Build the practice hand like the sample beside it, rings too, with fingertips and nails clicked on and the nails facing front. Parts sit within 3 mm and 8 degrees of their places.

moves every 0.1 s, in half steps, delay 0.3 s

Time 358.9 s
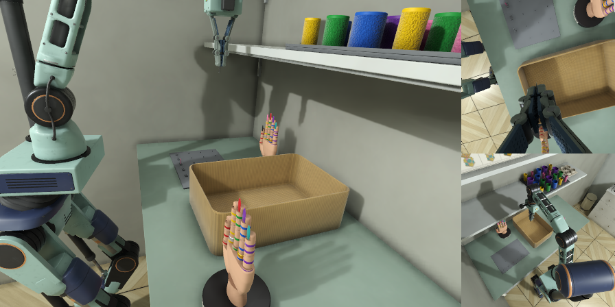C523 R497515451500600501594500535001e412463436

R520546381
R516552384500500500500
R513560386
R512564391
R509568395
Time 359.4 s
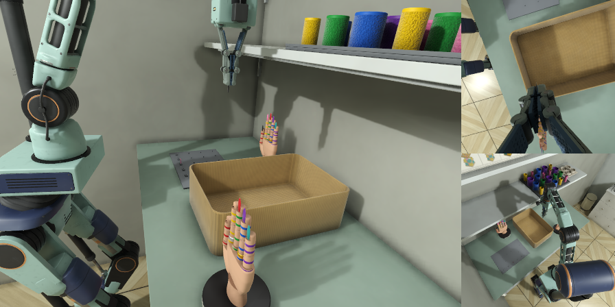C523 R503526418500600501594500535001e417465429

R506574396
R503580400
R502584403
R501588409
R499594415
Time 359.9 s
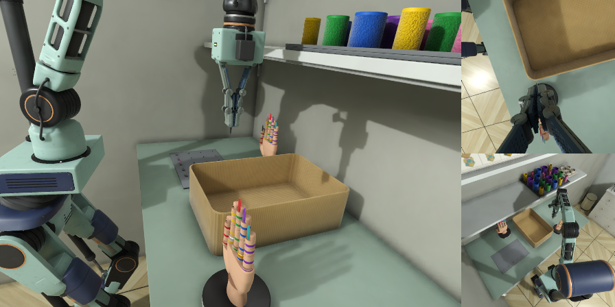C523 R506546389500600501594500535001e425469421

R497596431
R497592448
R500572469
R501548488
R499522498
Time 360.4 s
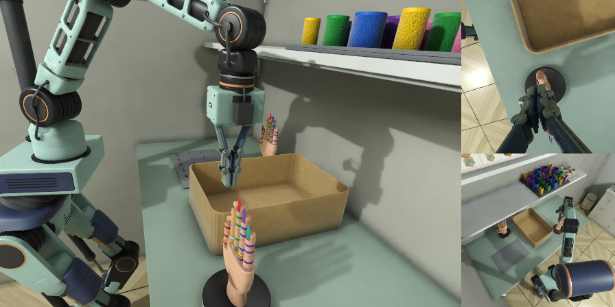C523 R505572367500600501594500535001e435476412

hold
R500498500
hold
R502502501
R502514501
